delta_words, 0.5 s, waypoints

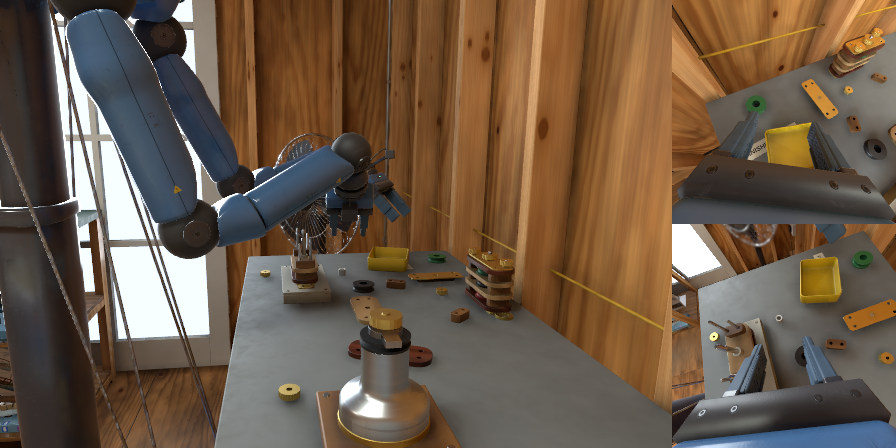R 28 224 1060, 0 77 64, 100 2 -2, 52. L 168 230 1288, 63 69 -35, -50 2 -87, 70. Base. Camera 1227, 0 20 98, 100 0 0

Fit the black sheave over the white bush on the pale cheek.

R right 34 down 79 away 7 tipnear 5 cw 7 tipright 1 open 18 L left 1 B500500500
